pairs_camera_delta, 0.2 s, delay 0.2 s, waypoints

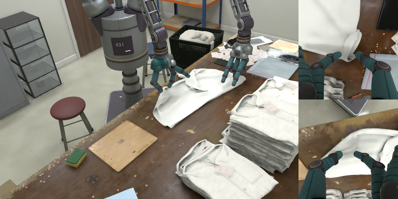R 100 -83 1758, 13 80 59, 80 -43 41, 42, tips 0 -36 232, 37 165 206, 0 34 235, -37 164 206. L 610 -175 1882, 8 82 57, 63 -48 60, 53, tips 0 42 232, 37 -164 206, 0 -39 234, -37 -164 207. Camera 1851, -10 -80 -60

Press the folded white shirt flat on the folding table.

R: position x=+1 y=+1 z=+0 rotation rx=+0.0 ry=+0.7 rz=+0.1 grip=+1 thumb thumb_x=+0 thumb_y=+0 thumb_z=+0 index index_x=+0 index_y=+0 index_z=+0 middle middle_x=+0 middle_y=+0 middle_z=+1 ring ring_x=+0 ring_y=+0 ring_z=+0 | L: position x=-2 y=-8 z=-6 grip=-1 thumb thumb_x=+0 thumb_y=+0 thumb_z=+0 index index_x=+0 index_y=+0 index_z=+0 middle middle_x=+0 middle_y=+0 middle_z=+0 ring ring_x=+0 ring_y=+1 ring_z=+0
